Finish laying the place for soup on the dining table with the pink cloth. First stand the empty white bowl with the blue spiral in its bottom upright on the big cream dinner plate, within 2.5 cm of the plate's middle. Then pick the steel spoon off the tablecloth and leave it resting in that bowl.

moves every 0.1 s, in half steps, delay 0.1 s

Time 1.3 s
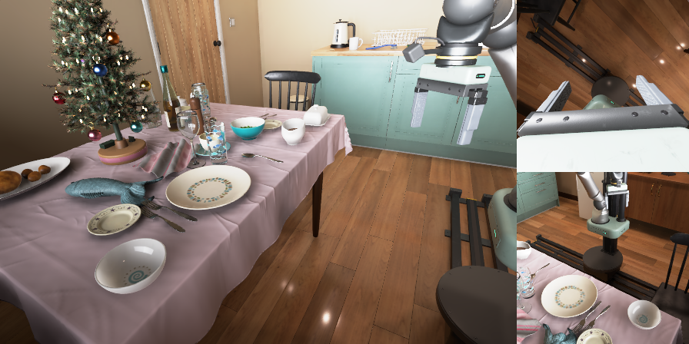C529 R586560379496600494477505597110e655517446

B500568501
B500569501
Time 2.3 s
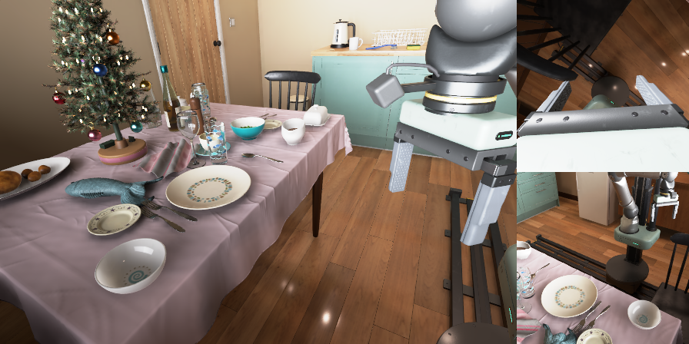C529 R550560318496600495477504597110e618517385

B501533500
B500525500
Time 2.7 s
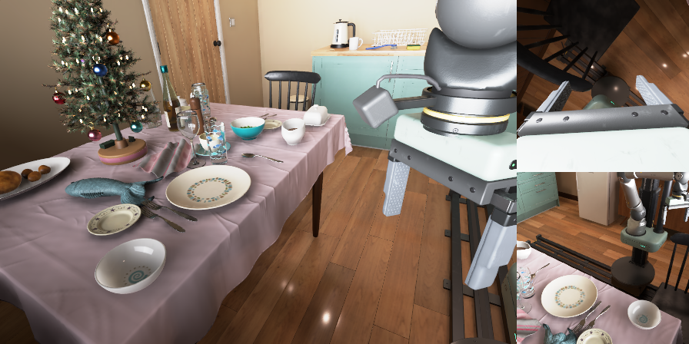C529 R543560306496600495477504597110e610517372

hold
hold
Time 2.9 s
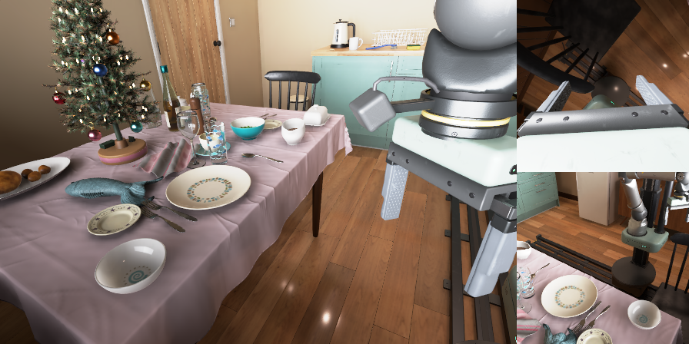C529 R542560305496600495477504597110e609517370

hold
hold
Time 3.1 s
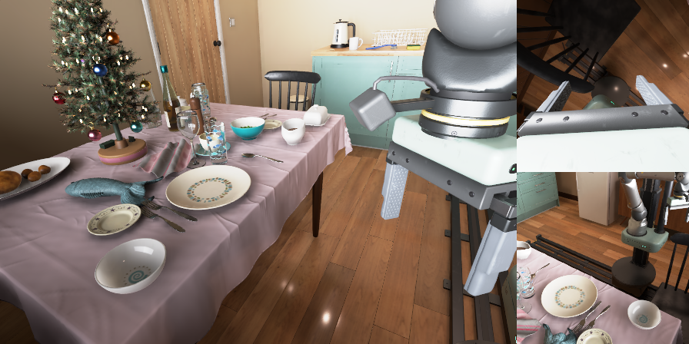C529 R542560306496600495477504597110e609517370

R477506515500506506460
R454514529497512512460
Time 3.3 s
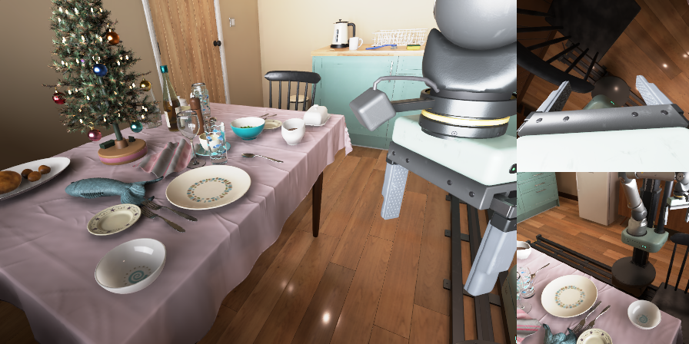C529 R542560306496600495477504597105e609517370

R436518540495516516460
R425520546495520520470
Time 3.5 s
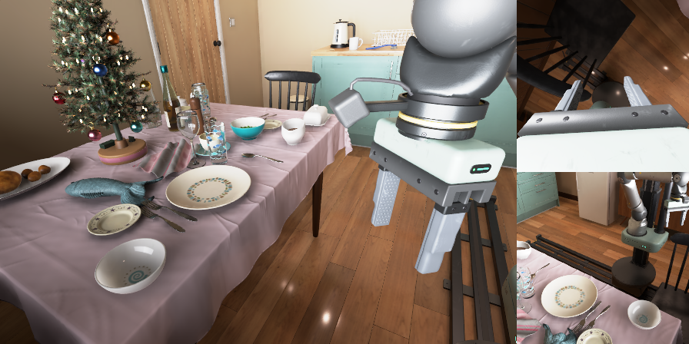C529 R535562310490599494483505598055e609517371

R417522551495522522500
R415524553495522524500
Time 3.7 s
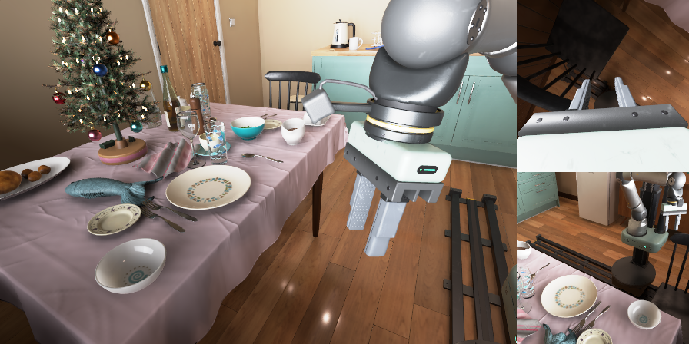C529 R527564315482598493490505599040e609518373

R413524553495524524500
R415522553495524524500
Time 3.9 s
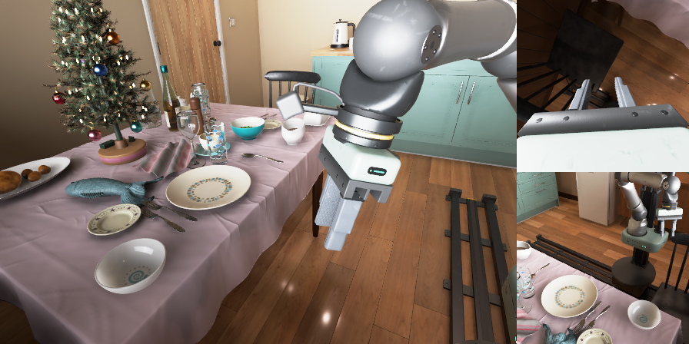C529 R517567321473596493498507600040e608520375

R415522553497524524500e485516513
R413522555496524526500
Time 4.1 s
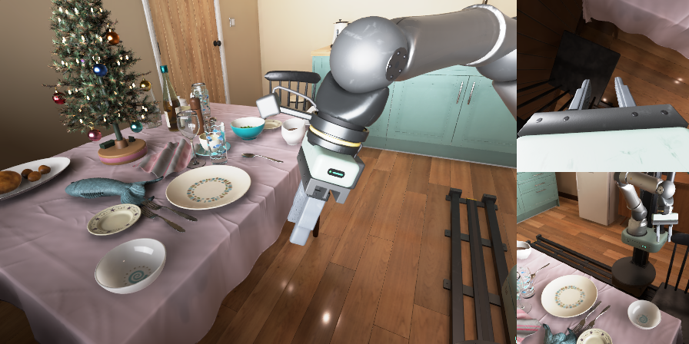C529 R507569327464593494507509599040e607521376

R413522555494524526500
R415522555495524524500
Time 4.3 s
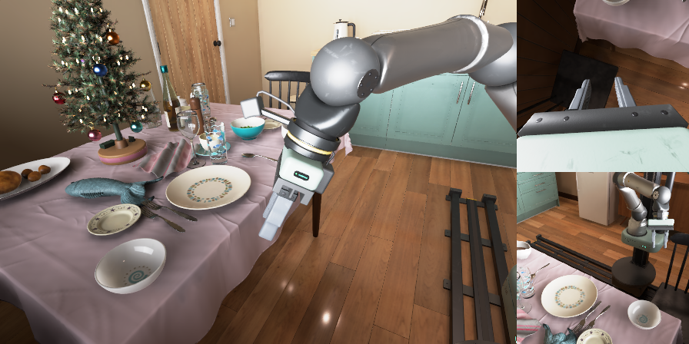C529 R498572333455589496515512598040e605523378

R415522555495524524500
R415520555494524526500
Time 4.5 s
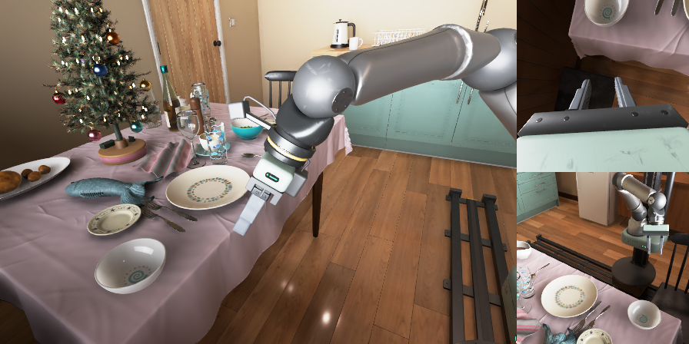C529 R488574340447585499523516596040e602525378

R415520557494524526500e470524500
R415520555495524524500e464528500
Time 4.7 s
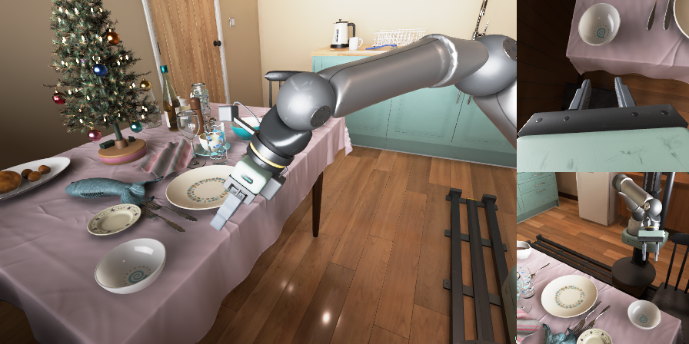C529 R479576346440580502530520593040e599527378

R415524555495524524500e460532494
R417526553497522524500e459534490
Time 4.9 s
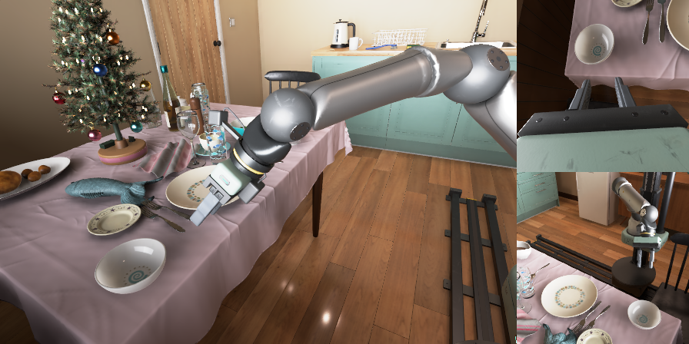C529 R469579352433574507537525590040e595531378

R423528548497520520500e457538489
R431532542497516516500
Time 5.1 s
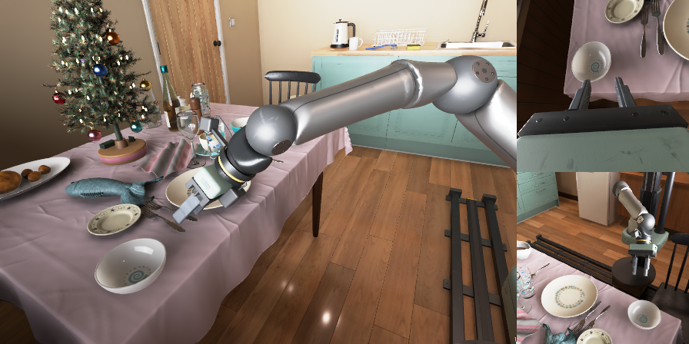C529 R460582358428569511542529586040e590535377

R442538533497512512500
R451540523499508510500
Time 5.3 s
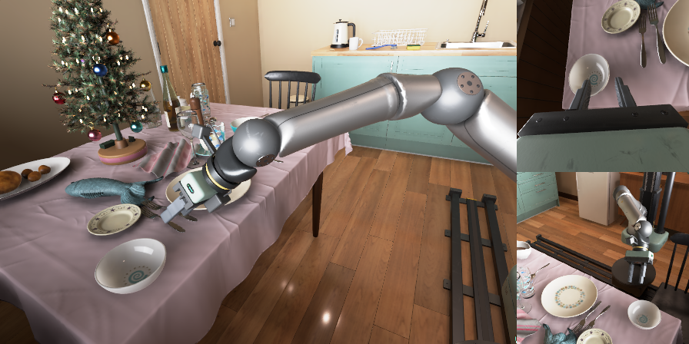C529 R453586363426565514545533583040e585539376

R463538512500504506500
R475534509
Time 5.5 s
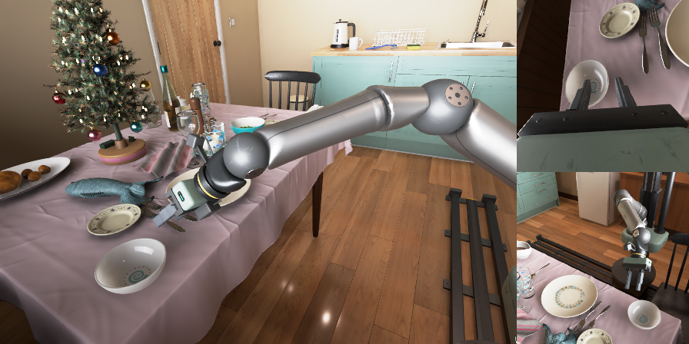C529 R448590365424563516546534582040e581543375

R486520503500502502500
hold
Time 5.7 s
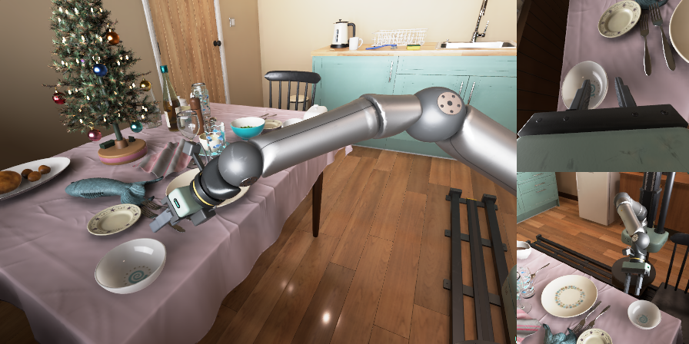C529 R446594366424563516546535582040e579547375

hold
hold
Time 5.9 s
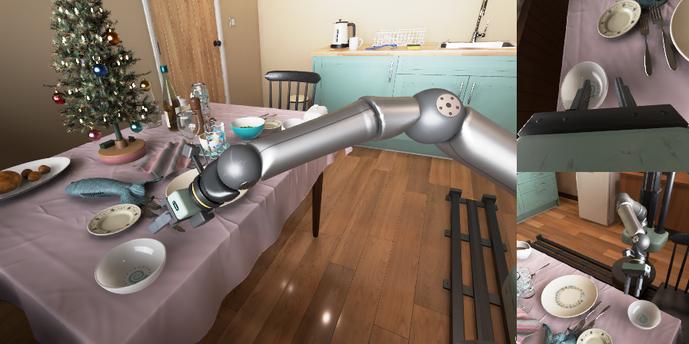C529 R445594366424562517546535581040e578547374

R490516501
R480532501
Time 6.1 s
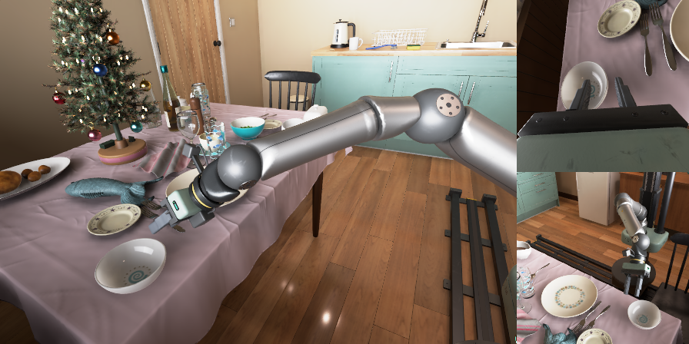C529 R445594366423562517546535581040e578547374

R474544500
R474544502
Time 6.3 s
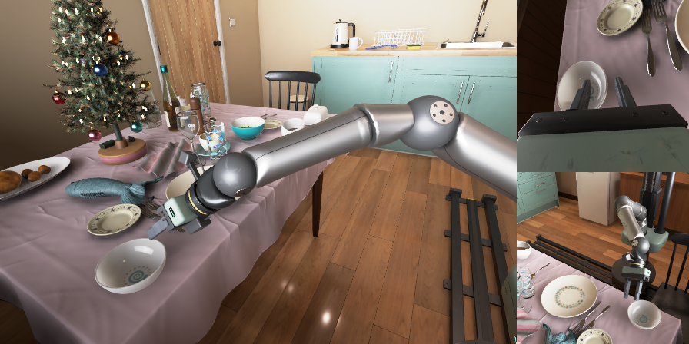C529 R442599366424562517546535581040e576550373

R474542502500498500500
R478534501
